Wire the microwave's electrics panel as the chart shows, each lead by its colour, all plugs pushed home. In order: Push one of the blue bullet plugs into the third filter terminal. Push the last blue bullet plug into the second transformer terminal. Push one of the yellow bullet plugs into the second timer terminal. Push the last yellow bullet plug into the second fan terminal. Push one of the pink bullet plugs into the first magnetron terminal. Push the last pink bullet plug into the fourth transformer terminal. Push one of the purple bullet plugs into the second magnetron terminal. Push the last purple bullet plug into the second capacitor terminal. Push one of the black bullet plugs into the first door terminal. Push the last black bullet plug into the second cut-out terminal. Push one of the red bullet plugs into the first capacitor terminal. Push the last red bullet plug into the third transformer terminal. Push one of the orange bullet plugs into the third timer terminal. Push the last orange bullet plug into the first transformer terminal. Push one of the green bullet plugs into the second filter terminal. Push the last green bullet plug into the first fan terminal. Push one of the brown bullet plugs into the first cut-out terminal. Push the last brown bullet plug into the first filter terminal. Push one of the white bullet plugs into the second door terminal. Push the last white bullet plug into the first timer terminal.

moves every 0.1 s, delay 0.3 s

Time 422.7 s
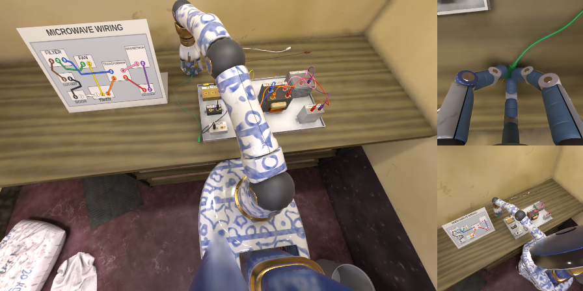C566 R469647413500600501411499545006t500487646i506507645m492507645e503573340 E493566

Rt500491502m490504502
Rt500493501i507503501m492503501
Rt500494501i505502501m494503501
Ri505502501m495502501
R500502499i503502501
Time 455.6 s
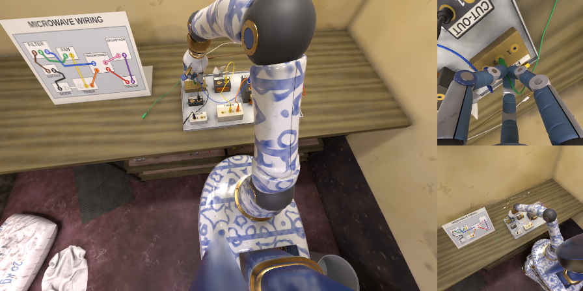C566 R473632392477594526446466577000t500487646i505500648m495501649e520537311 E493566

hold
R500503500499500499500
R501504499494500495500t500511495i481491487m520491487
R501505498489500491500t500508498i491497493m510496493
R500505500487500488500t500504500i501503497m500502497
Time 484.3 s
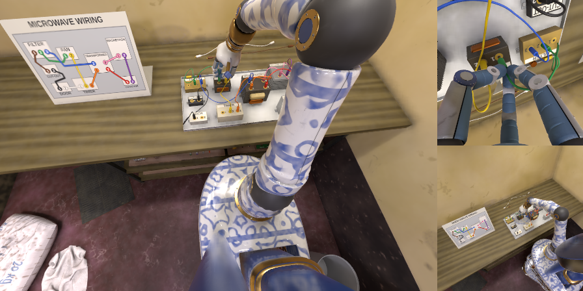C566 R500625388467592520423462552001t500485646i506500649m495500649e536532304 E493566

R499502502
R499503501
R500503500
R500504500
R500504500
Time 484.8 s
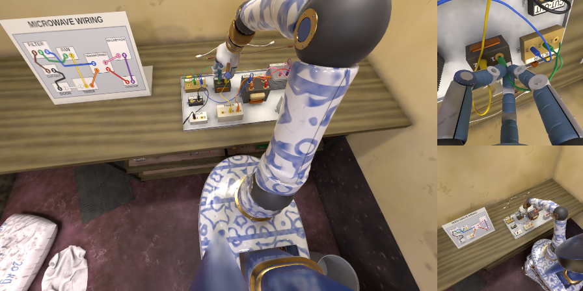C566 R500626389467592520423462552000t500485646i505500649m495500649e536533305 E493566

hold
hold
hold
R501504499496500493500i488496493m511496493
R501505499491500486500t500505499i494500495m505499495
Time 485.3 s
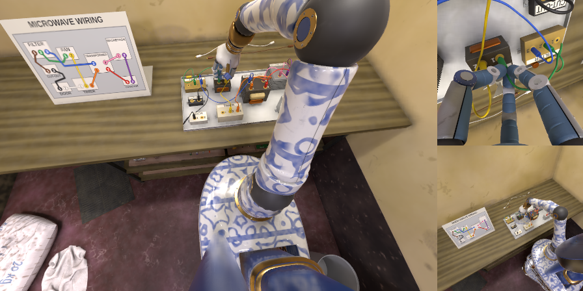C566 R499627389467592520423462552001t500486646i505500649m495500649e536533306 E493566

R500504500488500482500t500504500i501504497m498503497
R500502501489500482500i504504498m496503498
R500501501494500488500t500504500i504503499m496502499
Ri504502500m496501500
hold
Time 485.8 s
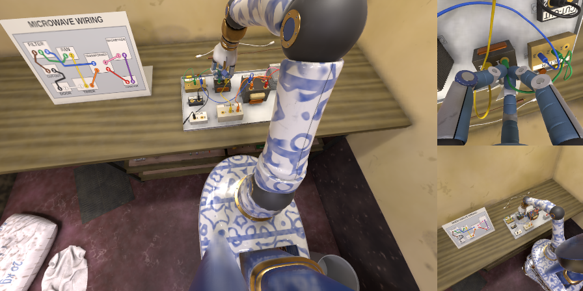C566 R500628388482598510419480555000t500487646i505503647m495503647e532535310 E493566

Rt500501500i501500500m499500500
Ri498498500m502499500
R500499500i496497500m504498500
R500499500499500500500t500499500m504498500
R500499500t500501500i499499500m501500500
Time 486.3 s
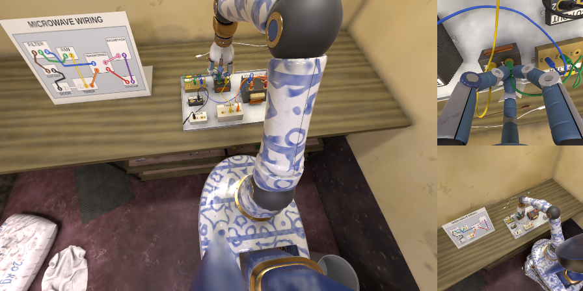C566 R500628388493600505417491555005t500491646i510506646m490506647e529537313 E493566

Rt500505498i494497496m506497496
R500502500t500509496i489494493m510494493
R500504500501500500500t500507497i491495495m508495495
R500507500t500506497i493496496m507496496
R500510500i492496496m508496496
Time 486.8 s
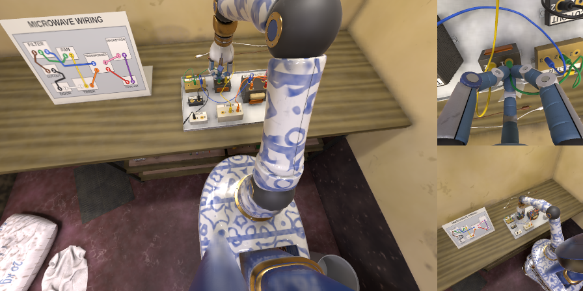C566 R500628388493600504417492555002t500491647i508504647m492504647e529537314 E493566

R500512500t500507497i491495495m509495495
R500513500t500508496i489494494m510494494
hold
Rt500509496i487493493m512493493
R499506501
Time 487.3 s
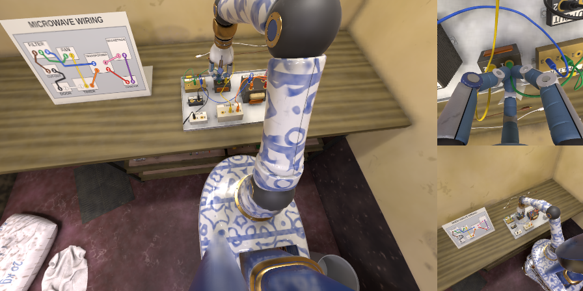C566 R500630389493600505417491555001t500493646i508504646m493504646e528537314 E493566

R500501501
R500501501
hold
hold
hold
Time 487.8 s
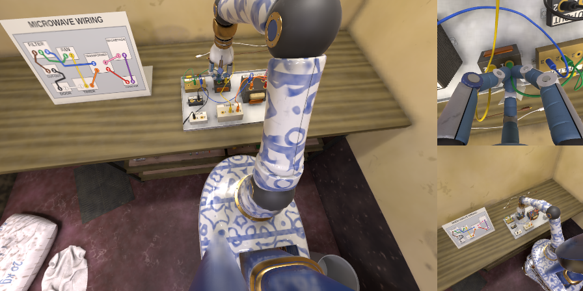C566 R500629388493600505417491555001t500493646i508505647m493505646e529537314 E493566

R501504501
R501507501
R501510501
R500513501
R500516501
hold
Rt500506497i488493494m509493495
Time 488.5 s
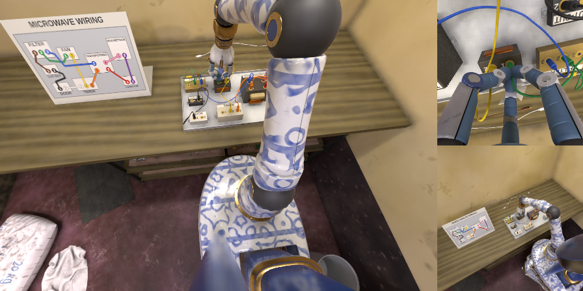C566 R501630389492600505417491555000t500493646i509505647m494505646e529537315 E493566

R500509502t500504498i491495496m506495497
R500503502
R500503501
Rt500506497i489494494m508494495
Rt500507497i488494494m509494495
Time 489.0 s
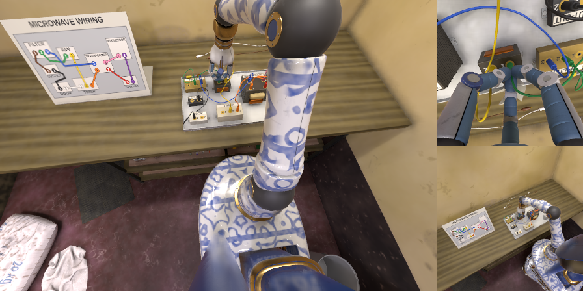C566 R501630389492600505417491555001t500493646i509505647m494505646e529537314 E493566

Rt500508496i487493493m511493494
hold
R501503501t500502498i492496495m505496496
Rt500492500i503502498m495502499
Rt500486501i510506500m488507501
Rt500485501i511507500m487508501
R500501500t500491501i511507502
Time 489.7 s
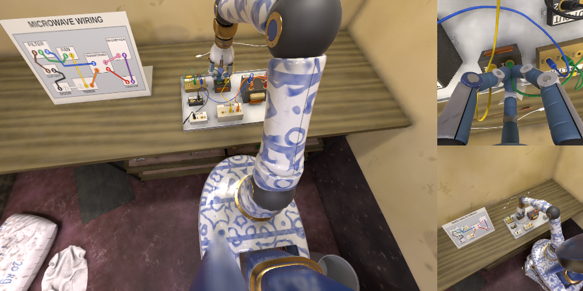C566 R501630389493600505417491555002t500492646i509504646m493504646e529537314 E493566

Rt500497500i504503500m495502500
Ri501501500
Ri499500500
hold
hold
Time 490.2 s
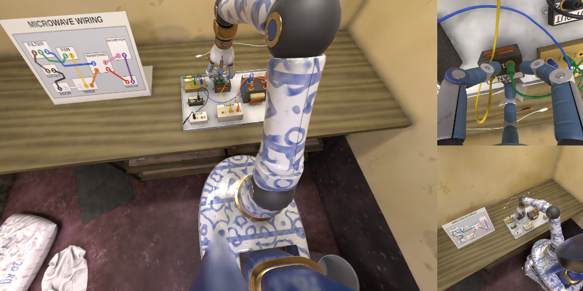C566 R501630389493600505417491555030t500477646i520512646m480511646e529538314 E493566

hold
R500498500m501500500
R500491500
R500484500
R500481500499500499500
R500480500
R500478500499500498500
R500476500499500498500
R500477500499500498500
